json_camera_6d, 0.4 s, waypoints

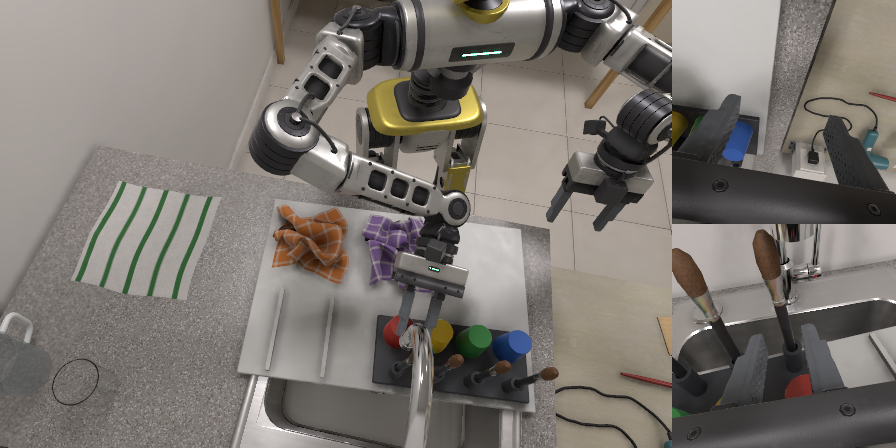R 126 175 705, -26 96 -6, -96 -26 -1, 30. L 419 -10 761, -9 67 74, 98 19 -6, 72. Base. Camera 1011, 3 -46 -89
{"right": {"position": [0.126, 0.175, 0.705], "rotation": [0.022, -0.057, -0.998, -0.964, -0.265, -0.006], "gripper": 0.030}, "left": {"position": [0.419, -0.010, 0.761], "rotation": [0.184, -0.717, 0.673, 0.979, 0.193, -0.062], "gripper": 0.072}, "base": [0.000, 0.000, 0.000]}

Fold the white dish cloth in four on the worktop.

{"right": {"position": [0.137, 0.117, 0.707], "rotation": [0.358, 0.093, -0.929, -0.933, -0.010, -0.360], "gripper": 0.030}, "left": {"position": [0.419, -0.010, 0.761], "rotation": [0.184, -0.716, 0.673, 0.979, 0.193, -0.062], "gripper": 0.072}, "base": [0.000, 0.000, 0.000]}
